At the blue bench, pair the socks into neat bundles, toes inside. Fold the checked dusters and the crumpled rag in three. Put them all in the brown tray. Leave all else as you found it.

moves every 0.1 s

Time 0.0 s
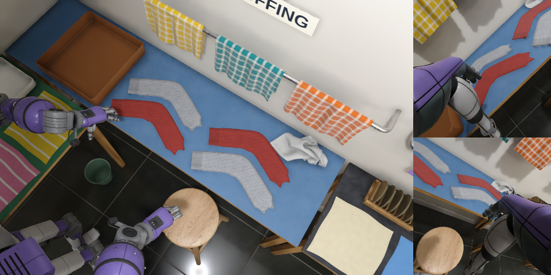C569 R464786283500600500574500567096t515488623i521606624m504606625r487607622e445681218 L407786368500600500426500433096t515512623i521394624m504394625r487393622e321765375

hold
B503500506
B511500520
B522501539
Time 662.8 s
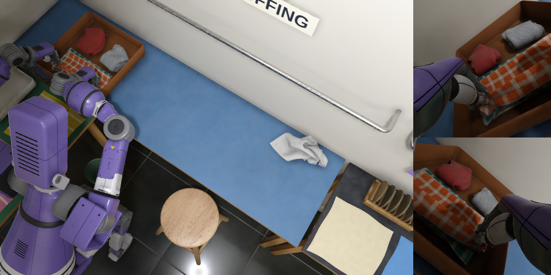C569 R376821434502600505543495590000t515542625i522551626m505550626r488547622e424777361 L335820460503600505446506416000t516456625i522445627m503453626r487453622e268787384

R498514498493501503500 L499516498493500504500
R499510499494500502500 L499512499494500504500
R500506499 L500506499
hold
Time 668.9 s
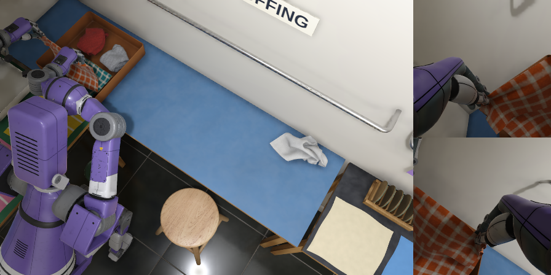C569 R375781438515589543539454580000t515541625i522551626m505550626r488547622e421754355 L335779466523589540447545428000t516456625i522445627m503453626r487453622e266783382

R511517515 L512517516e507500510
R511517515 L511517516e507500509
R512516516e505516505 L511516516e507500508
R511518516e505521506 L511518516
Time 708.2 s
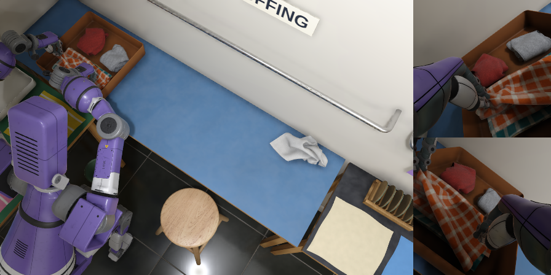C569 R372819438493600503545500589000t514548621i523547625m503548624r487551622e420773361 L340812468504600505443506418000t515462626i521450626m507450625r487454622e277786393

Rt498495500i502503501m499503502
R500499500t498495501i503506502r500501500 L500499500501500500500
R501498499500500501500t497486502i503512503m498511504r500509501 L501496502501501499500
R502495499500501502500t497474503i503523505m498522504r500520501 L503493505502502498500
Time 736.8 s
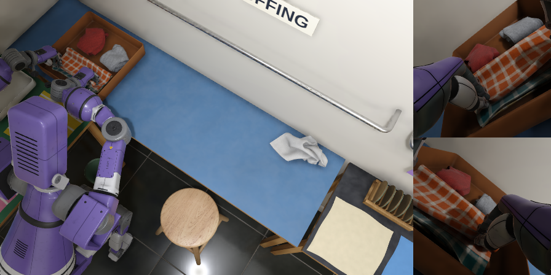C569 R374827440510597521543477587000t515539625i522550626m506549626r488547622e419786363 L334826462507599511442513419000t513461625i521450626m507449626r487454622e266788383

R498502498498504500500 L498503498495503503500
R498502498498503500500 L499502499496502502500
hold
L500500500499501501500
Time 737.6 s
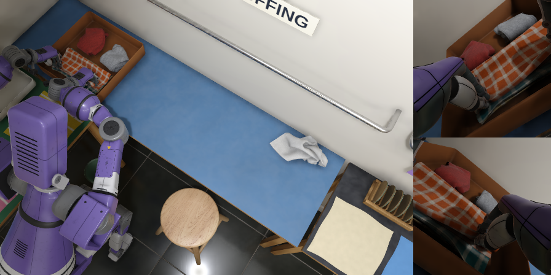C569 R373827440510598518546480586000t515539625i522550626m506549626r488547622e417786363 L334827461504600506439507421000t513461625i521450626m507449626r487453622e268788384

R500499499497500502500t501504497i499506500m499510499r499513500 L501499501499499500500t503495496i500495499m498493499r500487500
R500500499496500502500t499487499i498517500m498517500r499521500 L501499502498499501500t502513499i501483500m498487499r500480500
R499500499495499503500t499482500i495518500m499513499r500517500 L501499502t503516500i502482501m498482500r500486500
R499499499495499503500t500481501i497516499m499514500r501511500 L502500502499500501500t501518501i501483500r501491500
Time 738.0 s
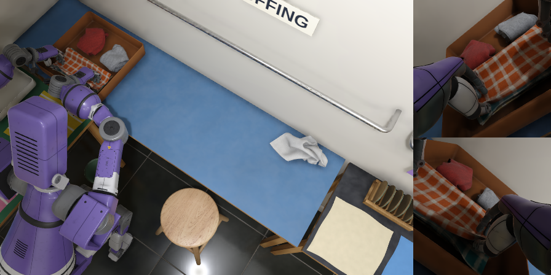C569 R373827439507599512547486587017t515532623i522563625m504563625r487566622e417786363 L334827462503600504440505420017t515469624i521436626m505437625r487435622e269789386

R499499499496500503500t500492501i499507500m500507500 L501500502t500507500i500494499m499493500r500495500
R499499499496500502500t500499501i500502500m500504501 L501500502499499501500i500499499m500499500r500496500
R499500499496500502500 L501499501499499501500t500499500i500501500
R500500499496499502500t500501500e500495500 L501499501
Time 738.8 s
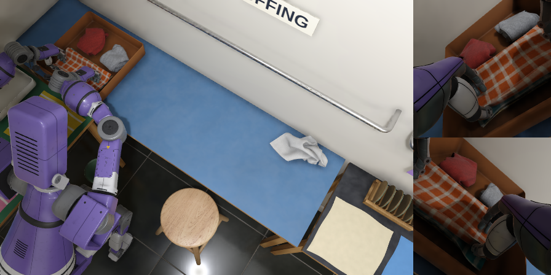C569 R372827438502600503546497589031t515524624i521570625m504570625r488570622e416784363 L335827463501600501441502420031t515476624i521430625m504431625r487430622e271789388

L500500500
hold
hold
hold
R499497498498499502500 L500496500500499500500
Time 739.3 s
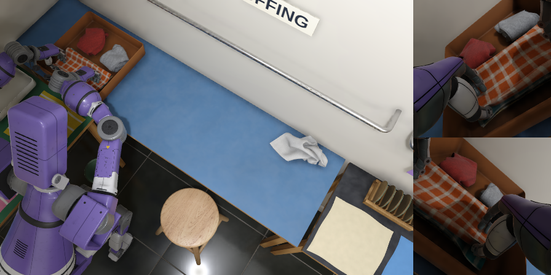C569 R372827438501600503546497589031t515524624i521570625m504570625r488570622e416784363 L335827463501600501441501419031t515476624i521430625m504431625r487430622e271789388

R498493496496498503500e503491499 L500491500500498500500
R498487494495497502500e503484498 L500484500500497500500
R498482494496497501500e502483498 L499480499
R498478494499497501500e504481498 L499478499501499499500e500493500
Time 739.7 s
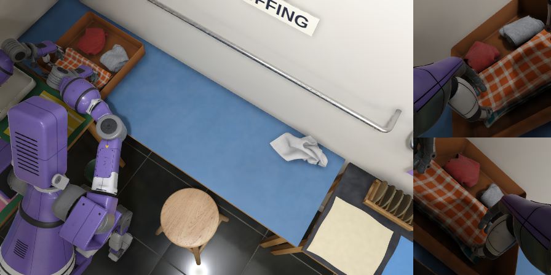C569 R371821435498600497543503590031t515524624i521570625m504570625r488570622e417779363 L335820463501600501443502418030t515476624i521430625m504431625r487430622e272788388

R499476495502498499500e504479497 L500476499
R501476496505499498500e506479496 L500476499503500498500
R502477497505501498500 L500478500504500498500
R504477499505501498500 L500478500504500497500
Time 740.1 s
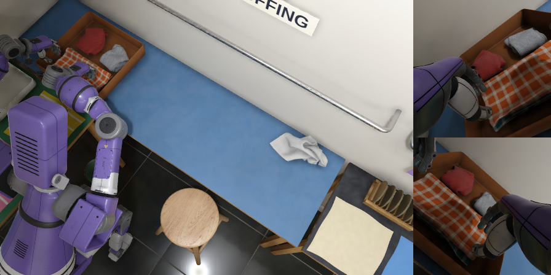C569 R372811434501600503542497591031t515524624i521570625m504570625r488570622e419771361 L335810463504600506444507418030t515476624i521430625m504431625r487430622e271786388

R505477500505502497500 L502478501503500497500
R507479502505502497500 L502480501503500498500
R507481503505501498500 L503483502503500498500
R507485503504501498500 L502487501503500498500
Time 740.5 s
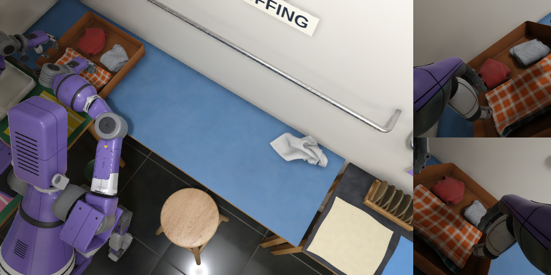C569 R375802435504599511544489589031t515524624i521570625m504570625r488570622e420766360 L336803463507599510444512418030t515476624i521430625m504431625r487430622e271785388

R505489502503501499500 L501490501
R503494502 L500494501501500499500
hold
hold
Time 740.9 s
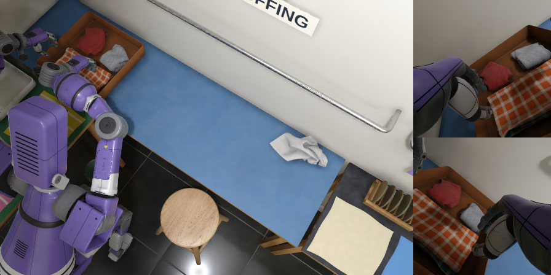C569 R376800436505599512544487589031t515524624i521570625m504570625r488570622e421765360 L336800464508599511444514418030t515476624i521430625m504431625r487430622e272785388

R500500500
R502499499500500499500
R511498496500501499500
R522495492501502499500
R534493488502503499500e532492491
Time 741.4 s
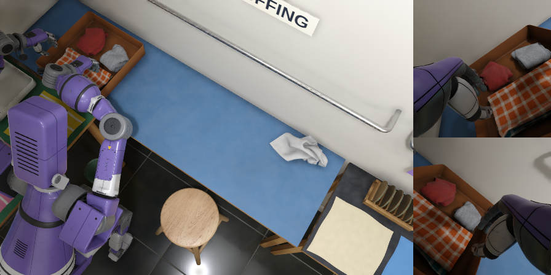C569 R382799434507599513546485588031t515524624i521570625m504570625r488570622e425765359 L336801464509599511444514418030t515476624i521430625m504431625r487430622e271785388

R542491485502504499500e538490487
R547491483502505499500
R547491483501505499500
R547493483501505498500
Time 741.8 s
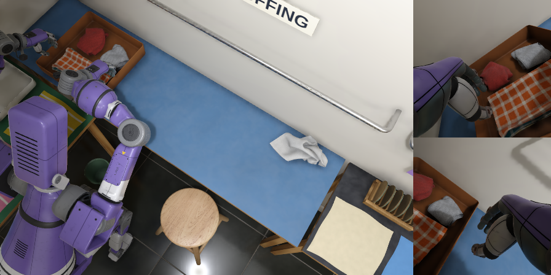C569 R401795427509598516551482584031t515524624i521570625m504570625r488570622e441762353 L336800464509599511444514418030t515476624i521430625m504431625r487430622e272785388

R548495483501505498500e536498480
R547497482502505498500e534497478
R547499482501506498500e533500477
R548500481501507498500e531501476
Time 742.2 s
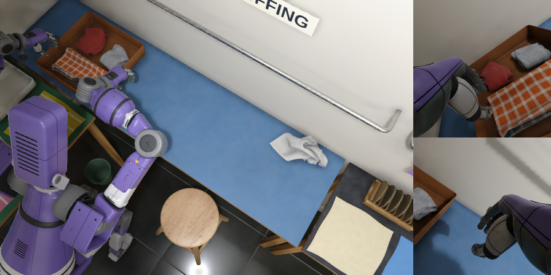C569 R420794419513598518557478579031t515524624i521570625m504570625r488570622e456762343 L336800464509599511444514418030t515476624i521430625m504431625r487430622e272785388

R546501482501507498500e529501475
R547501481501507498500
R546502481501507499500
R547504480501507499500
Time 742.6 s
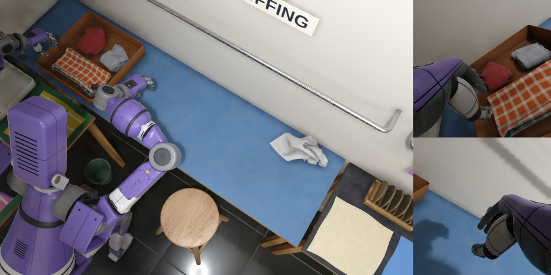C569 R440795411517597518564475573031t515524624i521570625m504570625r488570622e468763332 L336801464509599511444514418030t515476624i521430625m504431625r487430622e271784388

R547503480501506498500e524506470
R547503480501506498500e521503469
R546503481501507498500
R547504481502507498500
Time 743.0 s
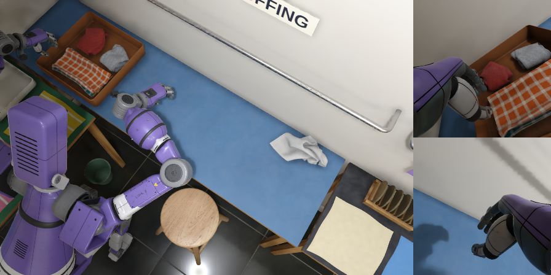C569 R459796403521596518570472566031t515524624i521570625m504570625r488570622e477766320 L336800464509599511444514418030t515476624i521430625m504431625r487430622e271784388

R547505480502507498500
R547505480501507498500e515508468
R547505481501507499500e512506469
R546504482501507499500 L500500500
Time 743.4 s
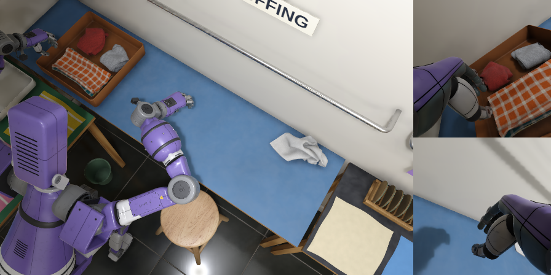C569 R479798395525595518575469558031t515524624i521570625m504570625r488570622e484769307 L336801464509599511444514418030t515476624i521430625m504431625r487430622e272785388

R546505482501507498500
R546505483502506498500
R546506483502506498500e506509475
R547506484501507498500e504506479
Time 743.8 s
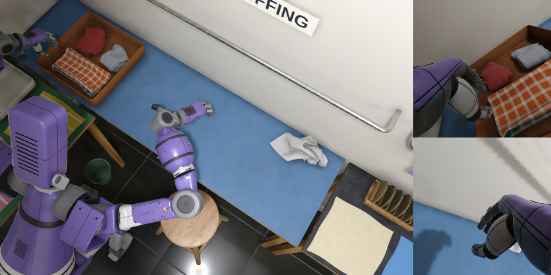C569 R499800388529594518579466550031t515524624i521570625m504570625r488570622e487774295 L336800464509599511444514418030t515476624i521430625m504431625r487430622e272785388

R547507485500507499500e503506481
R546508486501506499500e503507484
R546508486501506499500e502506486
R547509486500506499500
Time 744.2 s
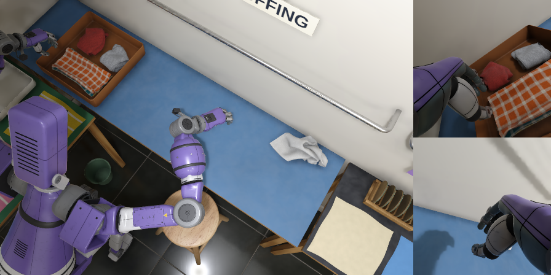C569 R518804382532594515583465543031t515524624i521570625m504570625r488570622e488776289 L336800464509599511444514418030t515476624i521430625m504431625r487430622e272785388

R549511486500506499500
R547512488501506499500
R547512488501507499500
R548513488501507499500
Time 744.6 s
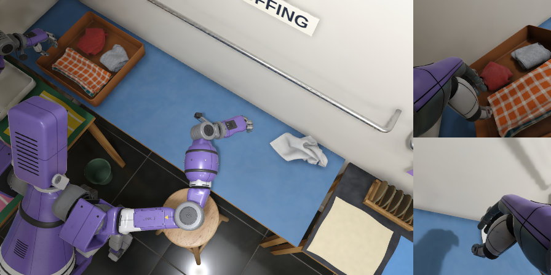C569 R536808377533593513586464536031t515524624i521570625m504570625r488570622e488779286 L336800464509599511444514418030t515476624i521430625m504431625r487430622e272785388

R547514489500506499500e500503504
R547515489500506499500e500502508
R546514490501506499500e500502512
R544515491501506499500
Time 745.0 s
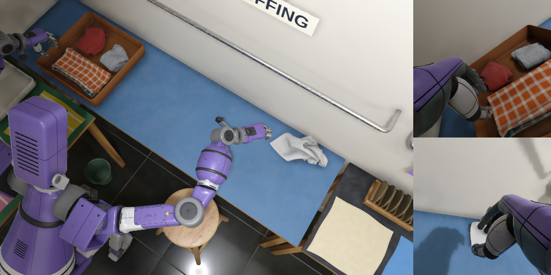C569 R555814372535593510589464528031t515524624i521570625m504570625r488570622e488781289 L336801464508599511444514418030t515476624i521430625m504431625r487430622e272785388

R540513493501505498500
R532511494500504498500
R524508496500503499500
R512504499
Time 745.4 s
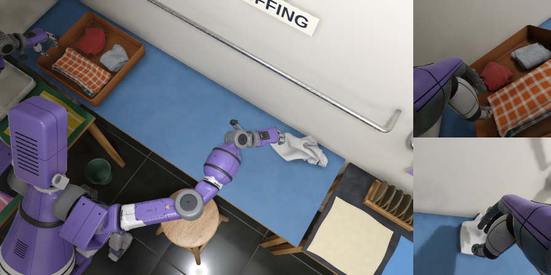C569 R570819369536593508590463522031t515524624i521570625m504570625r488570622e488783296 L336800464508599511444514418030t515476624i521430625m504431625r487430622e272785388

R504501500
hold
hold
R506505502
R512510503
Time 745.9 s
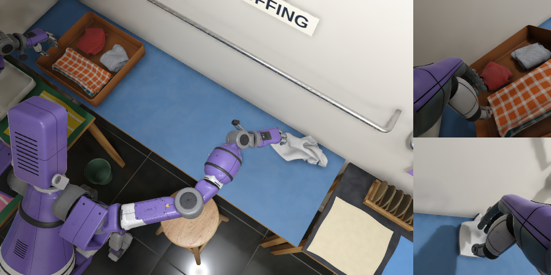C569 R572820369537593508590463522031t515524624i521570625m504570625r488570622e487783297 L336800464508599511444514418030t515476624i521430625m504431625r487430622e272785388

R514513504
R512513503501501500500
R511515502
R510515502
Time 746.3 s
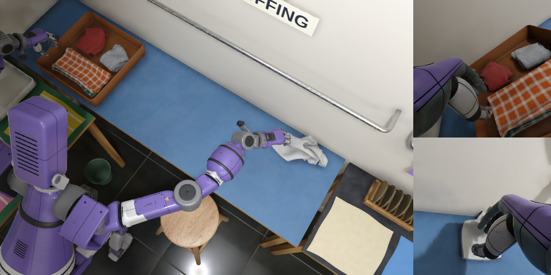C569 R577826370536593509590463521031t515524624i521570625m504570625r488570622e486786304 L336800464508599511444514418030t515476624i521430625m504431625r487430622e272785388

R508517502
R507516501
R504510501
hold
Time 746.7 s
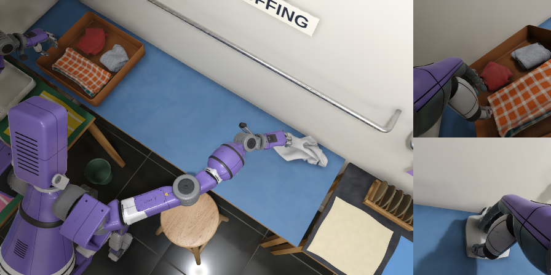C569 R579831371536593509590463521030t515524624i521570625m504570625r488570622e484790310 L336800464508599511444514418030t515476624i521430625m504431625r487430622e272785388

hold
R500501499
hold
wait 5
R501501500
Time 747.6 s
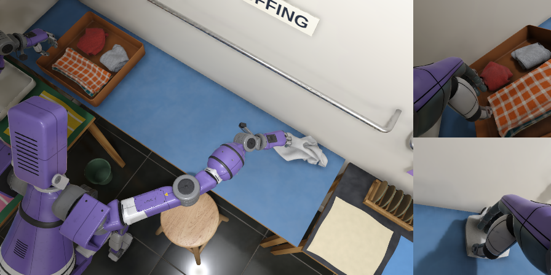C569 R579831371536593509590463521030t515525624i521570625m504570625r488570622e484790310 L336800464508599511444514418030t515476624i521430625m504431625r487430622e272785388

hold
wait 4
R501501500
Rt499499501
hold
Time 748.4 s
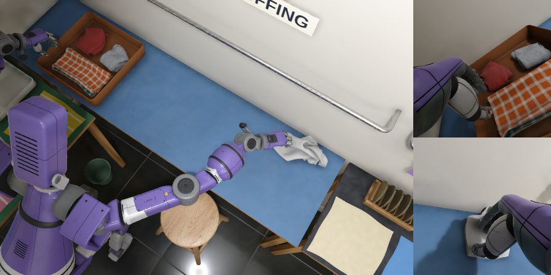C569 R579831371536593509590463521030t515525624i521570625m504570625r488570622e484790310 L336800464508599511444514418030t515476624i521430625m504431625r487430622e272785388

R500502500
hold
hold
Rt500498500
hold
Rt500497500
Rt500497500
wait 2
R500502500
R498502498
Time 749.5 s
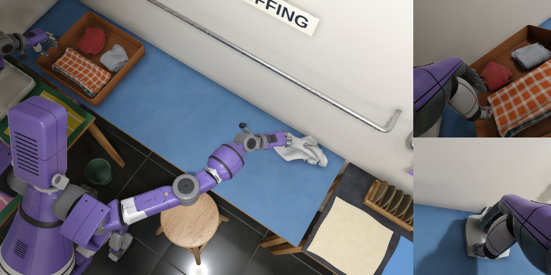C569 R579831371536593509590463521029t515525624i521570625m504570625r488570622e484790310 L336800464509599511444514418030t515476624i521430625m504431625r487430622e272785388

R495503497499500501500t500497500
R493503495499500502500
R491504495499500503500t499495501
R491504494499501503500t499494501
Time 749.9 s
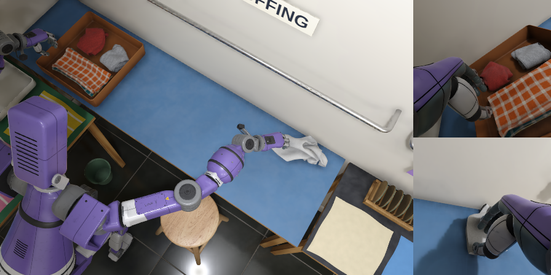C569 R576832369534594508591465521027t516528624i521570625m504570625r488570622e486789305 L336800464509599511444514418030t515476624i521430625m504431625r487430622e272785388

R491504495499501504500t499493501
R491504495499501504500t499492501
R490505494499501505500t499491501
R490505494498501506500t499490502
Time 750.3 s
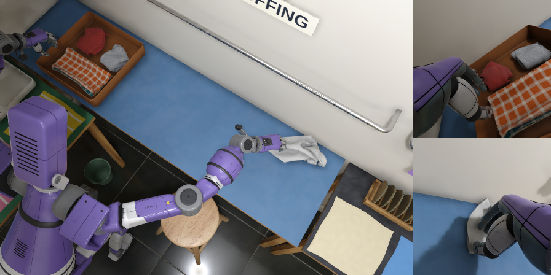C569 R572832367528596506594471520026t516529623i521570625m504570625r488570622e487788301 L336800464509599511444514418030t515476624i521430625m504431625r487430622e272785388

R491505494498501506500t498489502
R491505495498501506500t498488502
R491505494499501506500t498487502
R491505495499500506500
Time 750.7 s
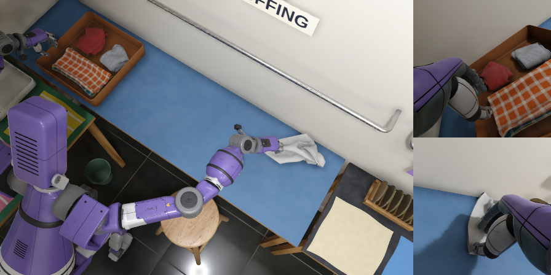C569 R568832364521598505596479519028t515527624i521570625m504570625r488570622e487787299 L336800464509599511444514418030t515476624i521430625m504431625r487430622e272785388

R492505495498500506500t499487502
R492505495498501506500t499487502
R493505495498501505500
R493505496499501505500
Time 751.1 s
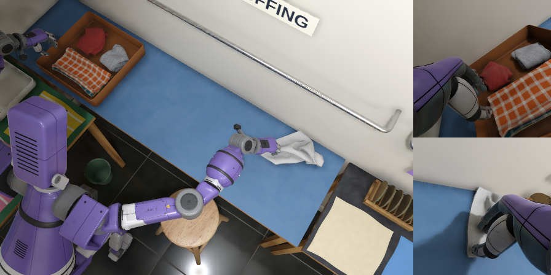C569 R565832363513599503597486519032t515523625i521570625m504570625r488570622e488787297 L336800464509599511444514418030t515476624i521430625m504431625r487430622e272785388

R494505496499500504500
R496504497499500504500
R497504498
Rt500493500
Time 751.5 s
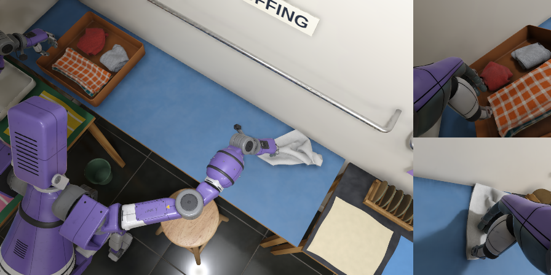C569 R563832362509600502598491519034t514520625i521570625m504570625r488570622e488786297 L336800464509599511444514418030t515476624i521430625m504431625r487430622e272785388

Rt500495500
hold
Rt500497500
R498503501t500498500
R492503502500498498500
R485503504501497497500t501501500m500499500r500498500
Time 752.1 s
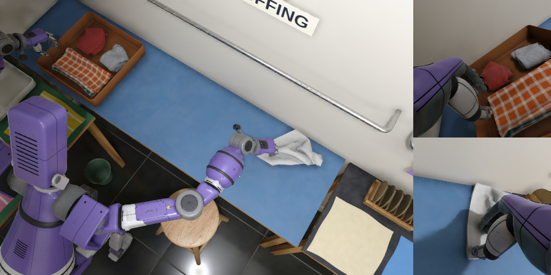C569 R562833362510600502598490519033t514521625i521570625m504570625r488570622e488786295 L336800464509599511444514418030t515476624i521430625m504431625r487430622e272785388

R477503505501495495500t502507499i500497500m500498500r500494500
R471504508501494494500t502510498i500495499m500497499
R469504509502493493500m500497499r500495500
R469505511502493494500t501501500r500497500
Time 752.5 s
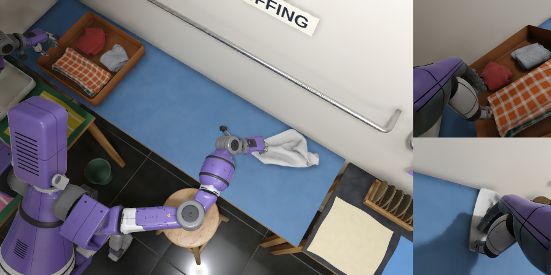C569 R552833365518598505595482527018t515533622i521565624m504567625r488564622e489787287 L336800464509599511444514418030t515476624i521430625m504431625r487430622e272785388

R471505511501493497500t500489503i500504501m500503501r500506500
R471505513501493498500t500485503
R471506513501494499500t500483504
R471507514500493499500t501482503m500501500
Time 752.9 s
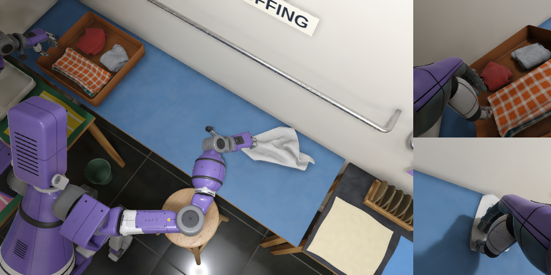C569 R541833370522597508591477535022t514533622i521569625m504569626r488570622e488788283 L336800464509599511444514418030t515476624i521430625m504431625r487430622e272785388

R470508515500493500500t502482503
R470509515500493500500t503481503
R470509516500493499500t504480503
R471509516500493499500t505479503
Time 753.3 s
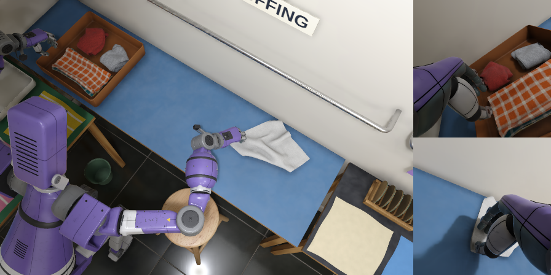C569 R530833375523597511587475543024t512530623i521569625m504570625r488570622e489789284 L336800464509599511444514418030t515476624i521430625m504431625r487430622e272785388

R469509516500493500500t506478503
R469510516500493500500
R470510516500494500500t507479502
R470510516500494501500t508480502
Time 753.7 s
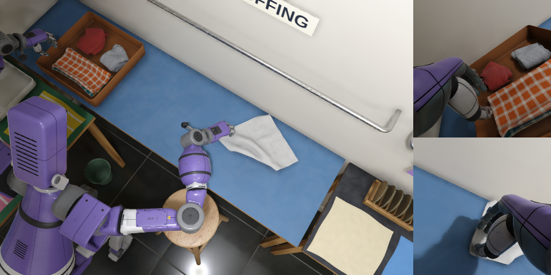C569 R518832382523596514582473550028t512526624i521569625m504570625r488570622e488790286 L336800463509599512444514418030t515476624i521430625m504431625r487430622e272785388

R470510516500494501500t509480502
R470509516499493501500
R470509516499493500500t509482501
R469509517500494500500t509483501
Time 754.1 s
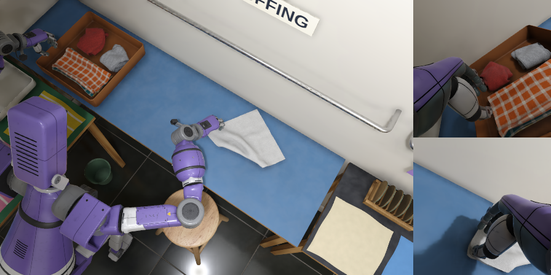C569 R508832387521597515578474557033t513522625i521569625m504570625r488570622e488790291 L336800463509599512444514418030t515476624i521430625m504431625r487430622e272785388

R470509517500494500500
R470508517500494501500t509487501
R471508517500494501500t509489500
R471508517500494500500t508491500
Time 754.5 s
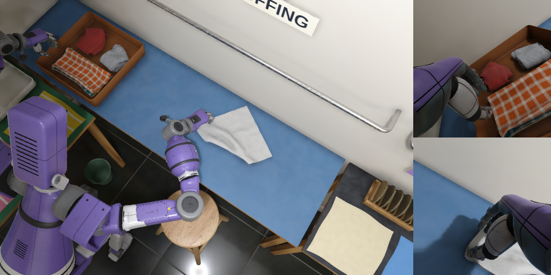C569 R496831394519597517573474564037t516517625i521569625m504570625r488570622e487791297 L336800464508599512444514418030t515476624i521430625m504431625r487430622e272785388

R470507517500493500500t507493500
R471506516500494500500t505495500
R472506517500494500500t504496500
R472505517500494500500t503498500
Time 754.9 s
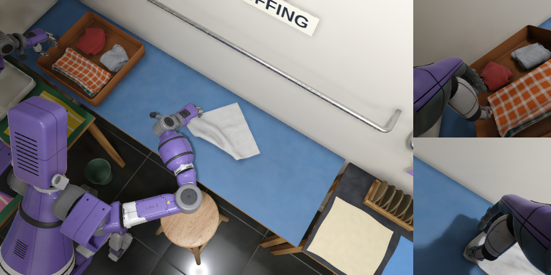C569 R484831401518597518567475570037t518518625i521569625m504570625r488570622e486792304 L336800464508599512444514418030t515476624i521430625m504431625r487430622e272785388

R471505517501494500500t503499501
R472504517501495500500t502499501
R472504517500494500500t501500501
R473504518500494499500
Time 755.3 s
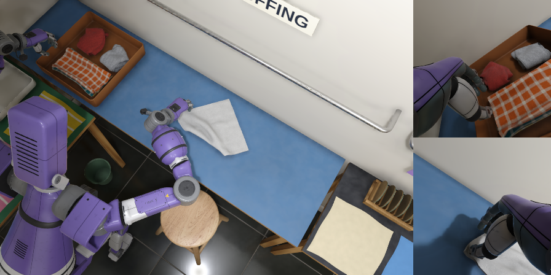C569 R473831408516597520561475575034t518521625i521569625m504570625r488570622e484794311 L336800464508599512444514418030t515476624i521430625m504431625r487430622e272785388

R474503516500495500500t500499500
R478503514500496500500t500499500
R482503511501496500500t500499500
R487502509501497500500t500499500
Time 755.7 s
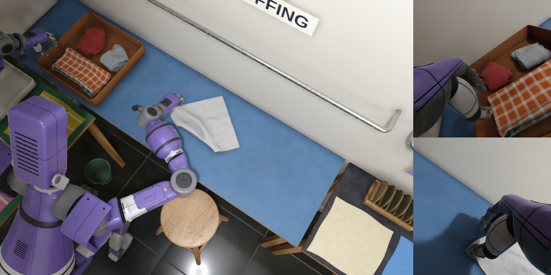C569 R465832414515597521556474579032t516523625i521569625m504570625r488570622e481795318 L336800464508599511444514418030t515476624i521430625m504431625r487430622e272785388

R492502505t501499500
Rt501499500
hold
Rt501499500
R498502500500499500500
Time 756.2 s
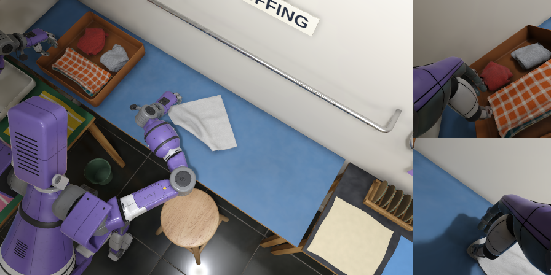C569 R463832415515597521555474579031t515524624i521569625m504570625r488570622e480795319 L336800464508599511444514418030t515476624i521430625m504431625r487430622e272785388

R493503501500498500500
R487503502500496500500t501499501
R480503502500494500500t501499501
R475504502500493500500
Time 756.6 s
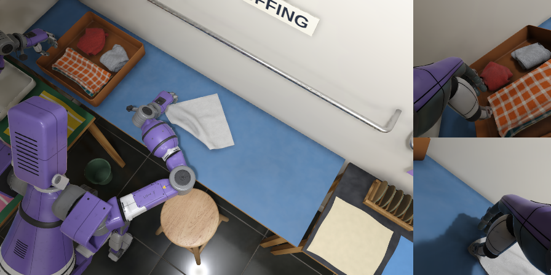C569 R457832415514597522550474583028t515527624i521569625m504570625r488570622e480796320 L336800464508599511444514418030t515476624i521430625m504431625r487430622e272785388

R473504501500493500500
R473504500500493501500t501495501
R472505500500492501500t502494501
R472505500500492500500t502493501
